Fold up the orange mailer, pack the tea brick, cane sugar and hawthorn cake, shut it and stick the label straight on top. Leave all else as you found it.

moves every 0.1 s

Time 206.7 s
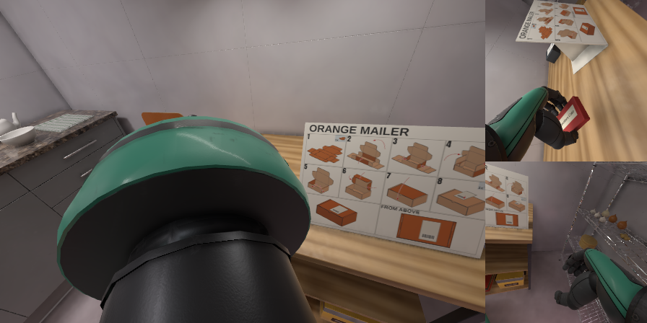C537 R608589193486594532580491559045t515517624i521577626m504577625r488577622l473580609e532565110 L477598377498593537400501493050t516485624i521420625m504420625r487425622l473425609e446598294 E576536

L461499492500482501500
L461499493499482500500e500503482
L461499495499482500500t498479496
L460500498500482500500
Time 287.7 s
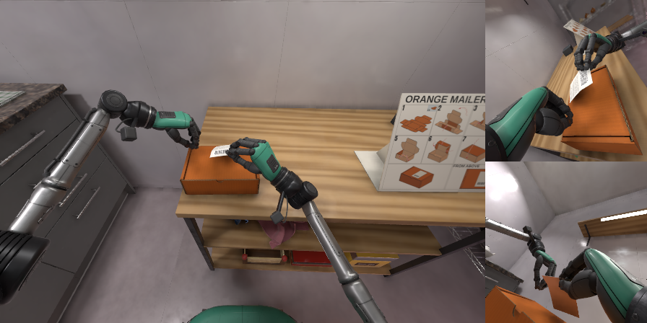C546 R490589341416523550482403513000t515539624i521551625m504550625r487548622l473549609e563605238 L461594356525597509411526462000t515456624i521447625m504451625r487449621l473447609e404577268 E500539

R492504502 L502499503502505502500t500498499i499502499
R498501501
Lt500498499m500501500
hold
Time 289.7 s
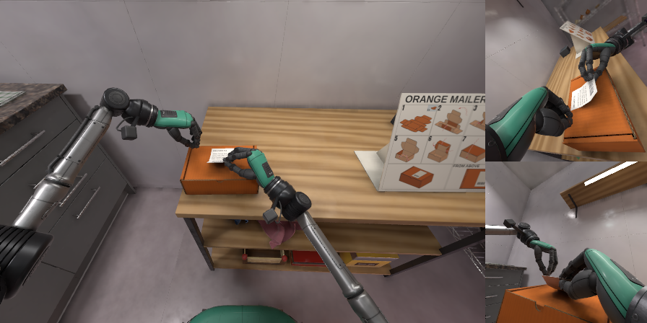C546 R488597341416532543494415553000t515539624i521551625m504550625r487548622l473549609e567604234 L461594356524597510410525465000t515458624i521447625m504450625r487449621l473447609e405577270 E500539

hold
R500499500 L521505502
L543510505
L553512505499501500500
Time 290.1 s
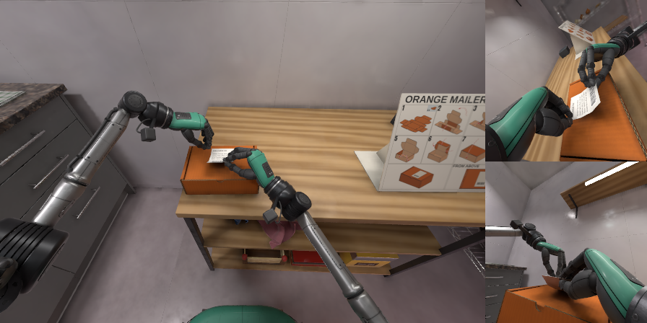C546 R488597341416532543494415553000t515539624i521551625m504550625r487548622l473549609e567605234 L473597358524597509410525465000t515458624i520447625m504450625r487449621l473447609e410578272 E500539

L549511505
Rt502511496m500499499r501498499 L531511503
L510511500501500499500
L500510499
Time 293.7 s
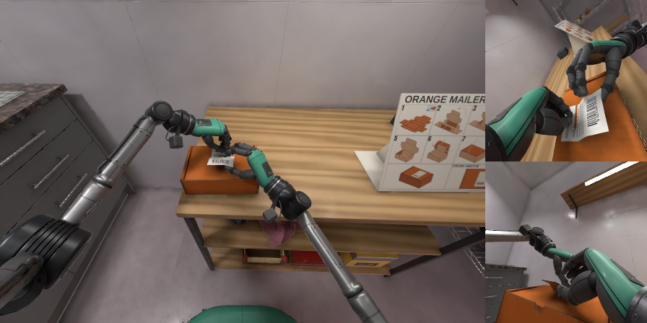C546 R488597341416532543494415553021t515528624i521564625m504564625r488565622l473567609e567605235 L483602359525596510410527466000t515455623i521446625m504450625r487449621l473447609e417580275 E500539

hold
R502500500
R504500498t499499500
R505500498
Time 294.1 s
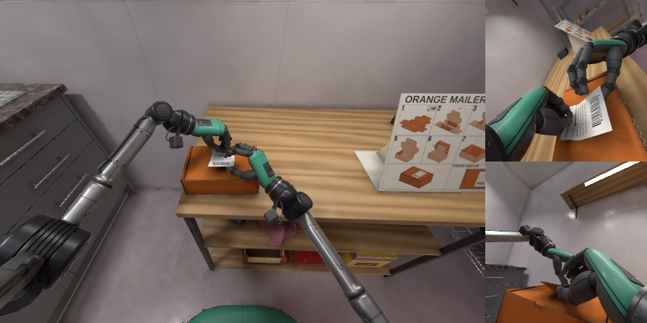C546 R489597341416533543494415553023t514527624i521564625m504564625r488565622l473567609e568605234 L484602359525596509410527466000t515455623i521446625m504451625r487449621l473447609e417580275 E500539

R505500498
R505500497
R506499496t502501500
R509498493
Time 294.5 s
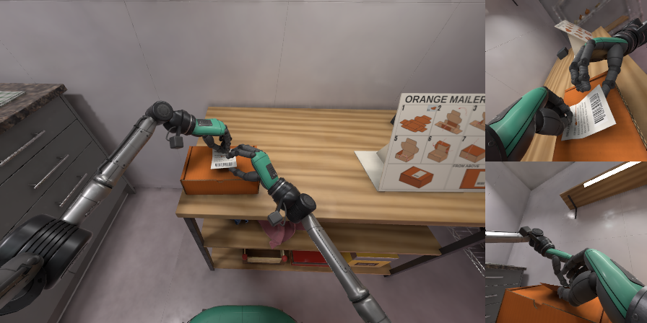C546 R491596339416532543494415552023t512526624i521564625m504564625r488565622l473567609e569604233 L484602359525596509410527466000t516454622i521446626m504451624r487449621l473447609e417580275 E500539

R513497491t504501500
R515497489t505502500
R515498490t501502500e515496489
R516495490t500503500
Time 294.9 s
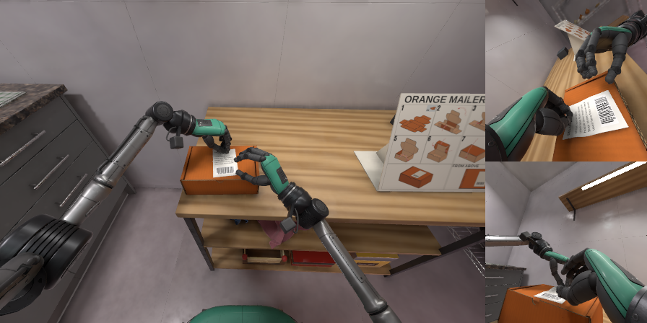C546 R497595335416532543494415553021t516528624i521564625m504564625r488565622l473567609e574604228 L484603359525596510410527466000t516454622i521446626m504451624r487449621l473447609e417580275 E500539

R518492489t499502500
R519491488
R517490489
R510494493
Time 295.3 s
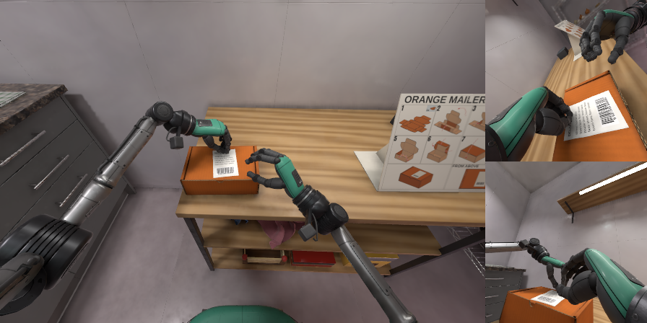C546 R505591330416533543494415553020t515529624i521564625m504564625r488565622l473567609e581601223 L484603359525596510410527466000t516454622i521446626m504451624r487449621l473447609e417580275 E500539

hold
hold
hold
L499504500
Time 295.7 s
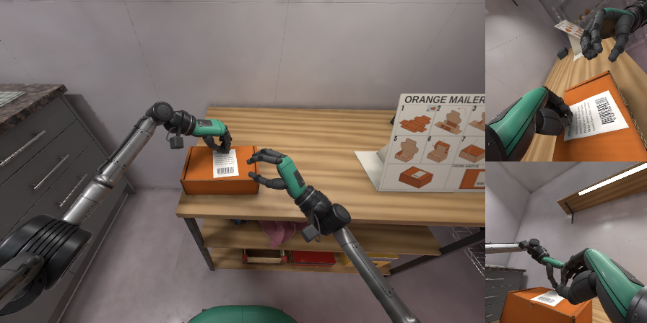C546 R505591330416532543494415553020t515529624i521564625m504564625r488565622l473567609e582601222 L484603359525596510410527466000t516454622i521446626m504451624r487449621l473447609e417580275 E500539

L498503501
L498502501499502501500
R500500500 L497502502500504501500
L496502503500505500500
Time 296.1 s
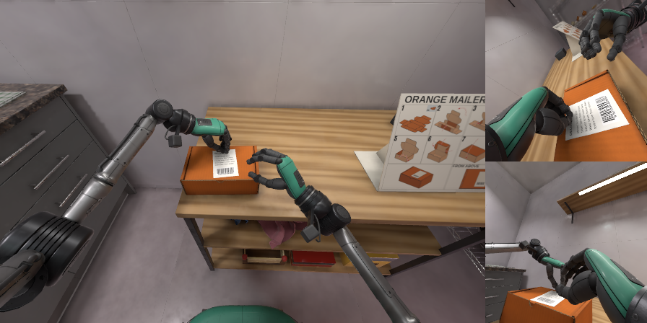C546 R505591330416532543494415553020t515529624i521564625m504564625r488565622l473567609e581601222 L483602359525597509408526469000t515454622i521446626m504451625r487449621l473447609e417580276 E500539

L496502503499505500500
L496502503499505500500
L496502502500504500500
hold
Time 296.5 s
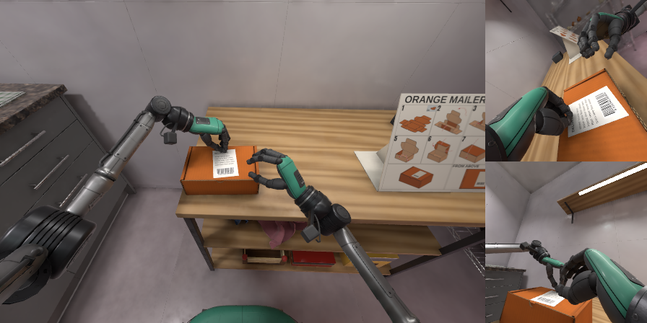C546 R505591330416532543494415553020t515529624i521564625m504564625r488565622l473567609e581601222 L482602360526596507407527475000t515454623i521446626m504451625r487449621l473447609e418578278 E500539

L498502501500501501500
hold
hold
R493503505501496495500t500503500i500497500m500498501r500497500l500497500 Lt501491497i499509497m501502499
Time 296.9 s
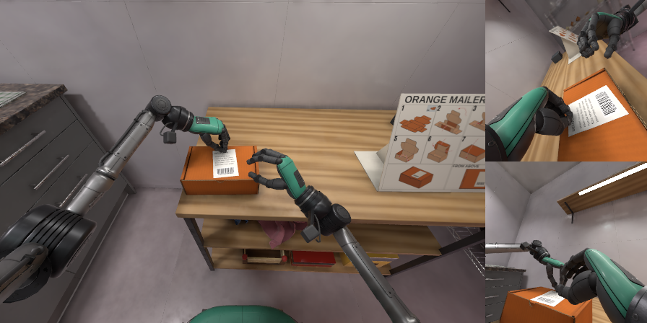C546 R505591330416532543494415553020t515529624i521564625m504564625r488565622l473567609e581601222 L482602360525597507407526476000t515454623i521446626m504451625r487449621l473447609e419578278 E500539

R485505509503491491500t500505500i500495500m500496501r500495500l500495500 Lt501488495i499510496m501503498
R483506512503489489500t500505500i500495500
R483506511503489489500t500505500i500494500m500494500r500495500l500495500
R483506511503489489500t500505500i500495500m500494500r500495500l500495500e512488538 L500502500
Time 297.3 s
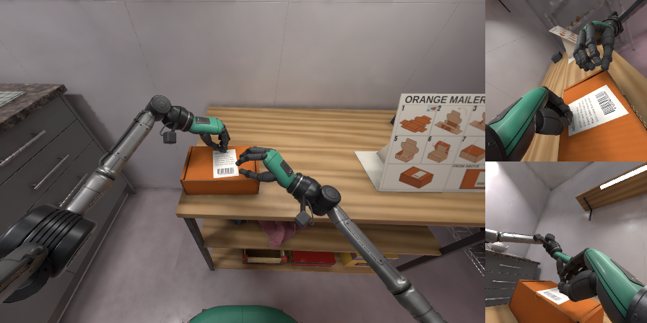C546 R498594333416543532474415547010t515534624i521559626m504560626r488560622l473562609e587598236 L482603360525597507407526476000t515453622i521446626m504451624r487449621l473447609e419578278 E500539

R483506510503489489500t500505500i500494500m500494500r500495500l500495500e509487538
R484506511503489488500t500505500i500494500m500494500r500495500l500495500
R483507510503489488500t500505500i500494500m500495500r500495500l500495500
R483506511503490489500t500501499i500498499m500499499r500496500l500496500
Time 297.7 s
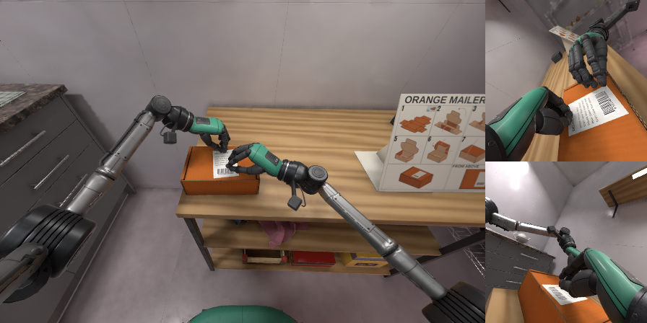C546 R490598338420557519451420535000t515540625i521552626m504552626r488553622l473555609e588593252 L482603360525597507407526476000t515453622i521446626m504451624r487449621l473447609e419578278 E500539

R484506510503490490500t500507498i500495498m500497499
R490507506502494493500t501513495i499492497m500496498 L500503499
R497509502t502518493i499489496m500494498 L500504498
R500510500t501509497i499494498m500497499 L500504497
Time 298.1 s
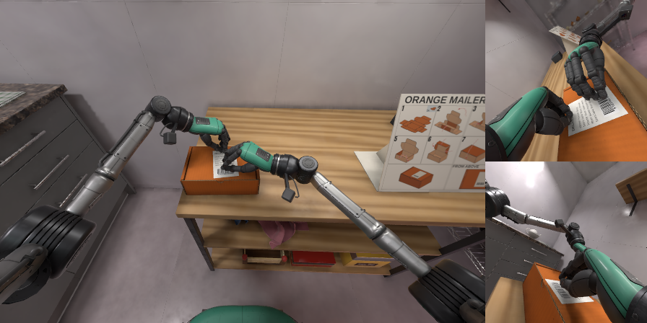C546 R487602340424563515442424529000t515544623i521551626m504549625r488551622l473553609e586591260 L482603360525597507407526476000t515453622i521446626m504451624r487449621l473447609e419578278 E500539

R500509500t501503500i500496499m500499500 L500505497
R499505500t501502499i500497499 L501505497
R497502500 L502505498
R496500500t500502499i500498499m500500499
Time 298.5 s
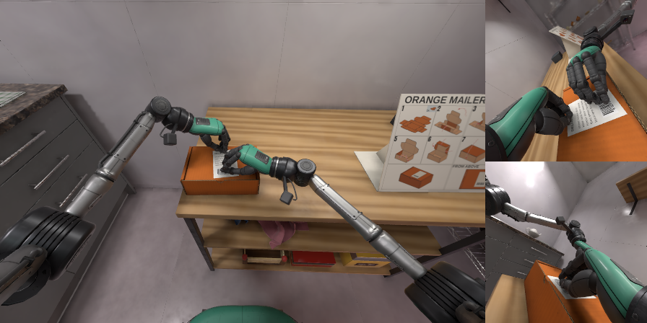C546 R486604340424563515443424529000t515542624i522551626m504550625r488551622l473553609e585592259 L482603360525596507407526476000t515453622i521446626m504451624r487449621l473447609e418578277 E500539

R497500500t500504499i499497499 L503505498
R497500501
R497500501m500499500 L503505499
L503505499
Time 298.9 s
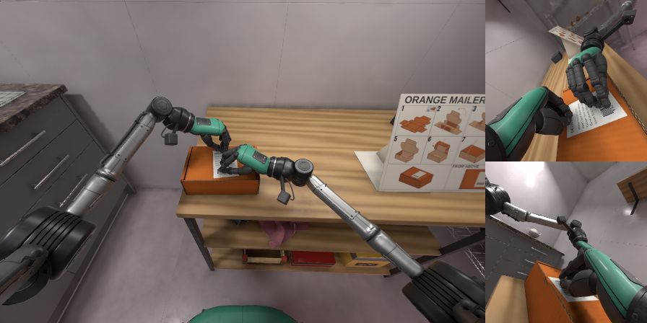C546 R485604340424563515442424529000t514542624i521552626m504550625r488551622l473553609e584592260 L483603360525597507407526476000t515453622i521446626m504451624r487449621l473447609e419578278 E500539

hold
hold
Rt501503499i500497499
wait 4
R500502500
R500504500
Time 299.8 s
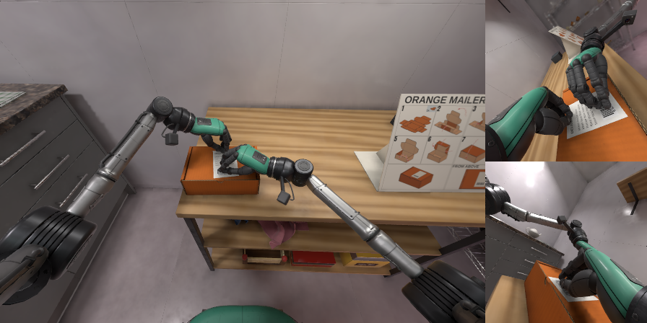C546 R485604340424563515443424529000t515543624i522552626m504550625r488551622l473553609e584592260 L483603360525597507407526476000t515453622i521446626m504451624r487449621l473447609e419578278 E500539

R500505500
R500506500t500502499
R498506501t501507497i499493497m500498499
R496505501t501512495i499490496m501496498
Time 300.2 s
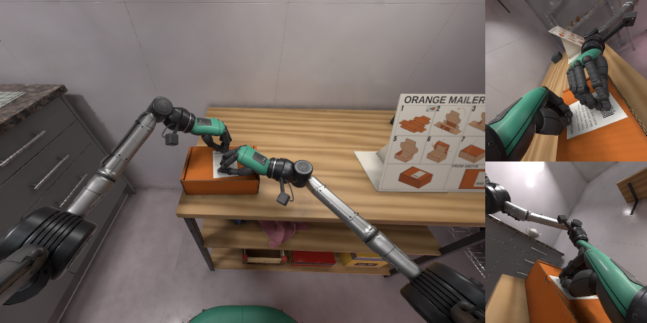C546 R485605340424563516443423529000t515546623i522553626m504550625r488551622l473553609e583592260 L483603360525597507407526476000t515453622i521446626m504451624r487449621l473447609e419578278 E500539

R494504500t501512495i499489496
R494504500t501507497i499491497r500496500l500496500
R494503500t500502499i499494498m500498499
R495503500i498494498r500497499
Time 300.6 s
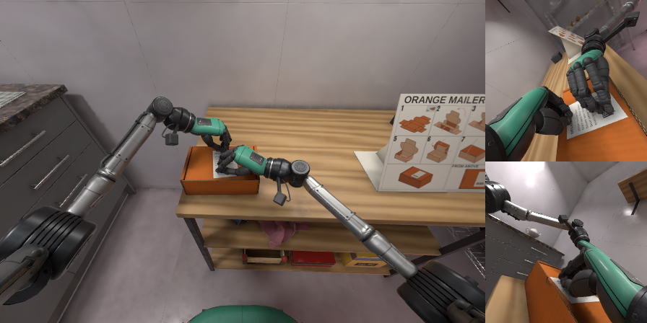C546 R483605340424563516443423529000t515545623i523552626m504550625r487550622l472550609e582593260 L483603360525597507407526476000t515453622i521446626m504451624r487449621l473447609e419578278 E500539

Rr500500499l500502500
Rt501504499
Rl500503500
hold
R498502500r500501500l500501500 L500503500
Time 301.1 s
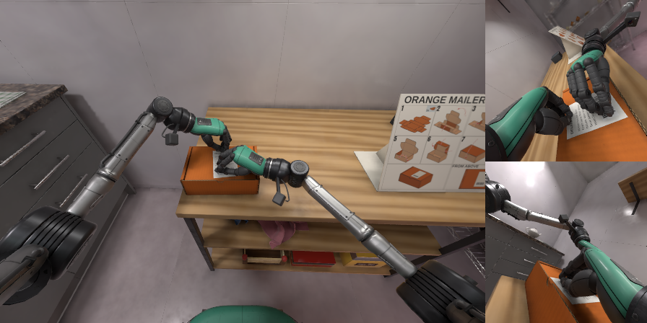C546 R482605340424563516443423529000t515546623i522553626m504550625r487550621l473552609e582593260 L483603360525597507407526476000t515453622i521446626m504451624r487449621l473447609e419578278 E500539

R498492500t501495502i500502500m500506501r499507501l498507501e505496504 L500495500
R499482500t500480502i501517501m500517501r500518502l498517502e509492507 L500487500
R500479500t501475502i500522500m500527500r500523501l500527500e508492506 L500484500
R503483498t500474500i499521499m500522500r501523499e508494503 L500487499
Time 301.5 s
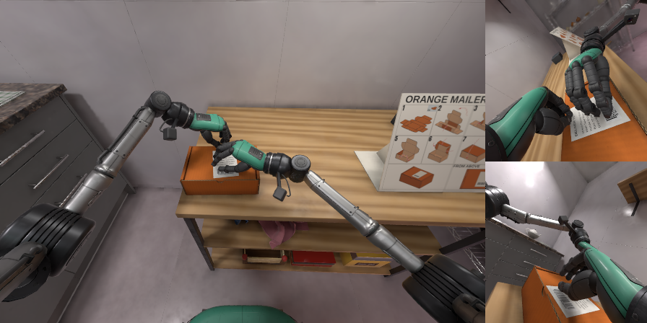C546 R482599340424563515443424530020t515531625i522566627m504565626r487565623l471568611e584590262 L483599359525597507406526476000t515453622i521446626m504451624r487449621l473447609e418577278 E500539

R521485497500501499500i499514498m500514499l501512498e519492496 L500493499
R539485496499502499500l501505499e531488488
R549486495499503499500
R551489494499503498500m500501500
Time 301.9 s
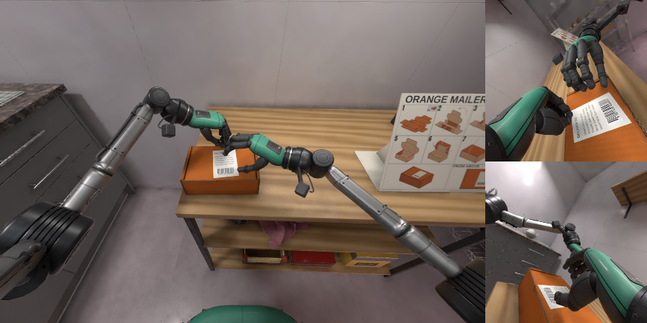C546 R496593338426564518442425532049t515515624i521579625m504579625r488580621l473582609e596585258 L483597359525597507407526476000t515453622i521446626m504451624r487449621l473447609e418576278 E500539

R551491493498503498500 Lt501496499i500507498m500501500
R551493493498503498500e529483477 Lt500502500i500503499m500500501
R551494493499503498500e527482476 Lt500502500
R552495493499503498500e524482476
